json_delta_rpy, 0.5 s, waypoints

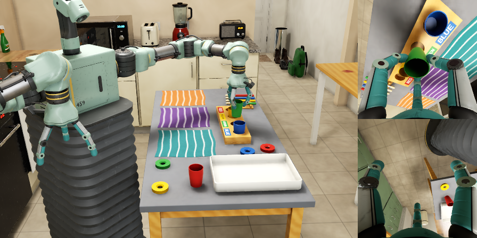R 342 -248 252, 0 0 -100, 0 100 0, 142, tips 0 -82 147, 71 41 147, -71 41 147. L 358 592 133, -1 0 -100, 22 -97 -1, 43, tips 0 29 146, 26 -15 146, -26 -15 146. Base. Camera 1195 -689 739, -62 67 -41, 74 67 -3

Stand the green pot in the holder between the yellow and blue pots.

{"right": {"position": {"x": 0.2, "y": -0.7, "z": -0.2}, "rotation": {"roll": 0.0, "pitch": -0.1, "yaw": 0.0}}, "left": {"position": {"x": 0.1, "y": 0.4, "z": -22.6}, "rotation": {"roll": 0.0, "pitch": -0.3, "yaw": -0.1}, "grip": 0.20, "thumb": {"thumb_x": 0.0, "thumb_y": -13.1, "thumb_z": -4.5}, "index": {"index_x": -16.4, "index_y": 9.6, "index_z": -6.5}, "middle": {"middle_x": 16.8, "middle_y": 9.1, "middle_z": -7.0}}, "base": {"forward": -0.1, "left": 0.1, "turn_left": 0.0}}
